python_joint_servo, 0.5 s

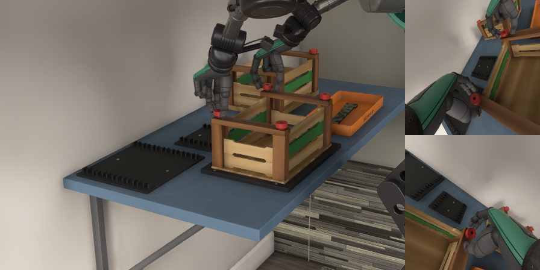R joints 82 44 -102 104 40 -64 82, 516 -129 157, -1 0 -100, 100 -9 -1, 37, tips 15 21 125, 24 73 125, 6 72 125, -10 41 65, -22 40 59. L joints 98 45 -121 99 70 -28 30, 520 122 160, 0 0 -100, -80 60 0, 36, tips 15 -21 125, 24 -72 126, 6 -72 125, -10 -41 65, -22 -40 59. Torso joints 353. Base. Camera -284 1435 667, 51 -79 -35, -84 -54 -3
right.servo_j([1.426, 0.760, -1.776, 1.821, 0.699, -1.124, 1.434])
right.gripper.move(0.037)
right.move_thumb(0.015, 0.021, 0.125)
right.move_index(0.024, 0.073, 0.125)
right.move_middle(0.006, 0.072, 0.125)
right.move_ring(-0.010, 0.041, 0.065)
right.move_little(-0.022, 0.040, 0.059)
left.servo_j([1.705, 0.787, -2.111, 1.723, 1.227, -0.493, 0.520])
left.gripper.move(0.036)
left.move_thumb(0.015, -0.021, 0.125)
left.move_index(0.024, -0.072, 0.126)
left.move_middle(0.006, -0.072, 0.125)
left.move_ring(-0.010, -0.041, 0.065)
left.move_little(-0.022, -0.040, 0.059)
torso.move(0.353)
base.move(0.000, 0.000, 0.000)

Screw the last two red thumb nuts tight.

right.servo_j([1.553, 0.851, -1.918, 1.740, 1.154, -0.615, 0.526])
right.gripper.move(0.036)
right.move_middle(0.006, 0.073, 0.125)
right.move_ring(-0.010, 0.040, 0.066)
right.move_little(-0.021, 0.039, 0.059)
left.servo_j([1.598, 0.712, -1.974, 1.813, 0.751, -1.016, 1.502])
left.move_thumb(0.016, -0.020, 0.125)
left.move_ring(-0.010, -0.040, 0.066)
